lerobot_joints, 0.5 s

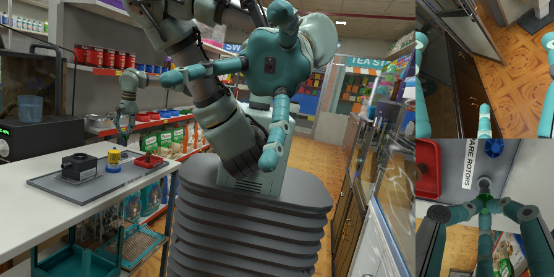R joints 111 41 -111 79 -106 105 -148, 569 -301 120, 0 0 -100, 86 -51 0, 6, tips 0 -11 145, 10 5 145, -9 6 145. L joints 139 14 25 144 47 127 112, 68 550 419, 37 87 -34, 92 -39 0, 142, tips 0 82 147, 71 -41 147, -71 -41 147. Torso joints 294. Base. Camera 49 831 433, 13 -96 -23, -98 -17 14
{"right_j1.pos": 111.2, "right_j2.pos": 40.9, "right_j3.pos": -110.7, "right_j4.pos": 78.7, "right_j5.pos": -106.3, "right_j6.pos": 104.7, "right_j7.pos": -148.1, "right_grip.pos": 4, "right_thumb_x.pos": 0.0, "right_thumb_y.pos": -10.9, "right_thumb_z.pos": 145.3, "right_index_x.pos": 9.8, "right_index_y.pos": 5.3, "right_index_z.pos": 145.1, "right_middle_x.pos": -8.9, "right_middle_y.pos": 5.6, "right_middle_z.pos": 145.5, "left_j1.pos": 139.3, "left_j2.pos": 13.6, "left_j3.pos": 25.5, "left_j4.pos": 143.5, "left_j5.pos": 47.5, "left_j6.pos": 127.1, "left_j7.pos": 112.2, "left_grip.pos": 100, "left_thumb_x.pos": 0.0, "left_thumb_y.pos": 82.0, "left_thumb_z.pos": 146.6, "left_index_x.pos": 71.1, "left_index_y.pos": -41.0, "left_index_z.pos": 146.5, "left_middle_x.pos": -71.1, "left_middle_y.pos": -41.0, "left_middle_z.pos": 146.5, "t1.pos": 294.3, "forward.pos": 0.0, "left.pos": 0.0, "turn_left.pos": 0.0}

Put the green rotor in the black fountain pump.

{"right_j1.pos": 114.7, "right_j2.pos": 39.8, "right_j3.pos": -111.5, "right_j4.pos": 76.5, "right_j5.pos": -105.5, "right_j6.pos": 108.5, "right_j7.pos": -151.3, "right_grip.pos": 9, "right_thumb_x.pos": 0.0, "right_thumb_y.pos": 9.1, "right_thumb_z.pos": 133.3, "right_index_x.pos": -14.2, "right_index_y.pos": -8.6, "right_index_z.pos": 127.1, "right_middle_x.pos": 15.0, "right_middle_y.pos": -9.4, "right_middle_z.pos": 126.5, "left_j1.pos": 139.3, "left_j2.pos": 13.6, "left_j3.pos": 25.5, "left_j4.pos": 143.5, "left_j5.pos": 47.5, "left_j6.pos": 127.1, "left_j7.pos": 112.2, "left_grip.pos": 100, "left_thumb_x.pos": 0.0, "left_thumb_y.pos": 82.0, "left_thumb_z.pos": 146.6, "left_index_x.pos": 71.1, "left_index_y.pos": -41.0, "left_index_z.pos": 146.5, "left_middle_x.pos": -71.1, "left_middle_y.pos": -41.0, "left_middle_z.pos": 146.5, "t1.pos": 294.3, "forward.pos": 0.0, "left.pos": 0.0, "turn_left.pos": 0.0}
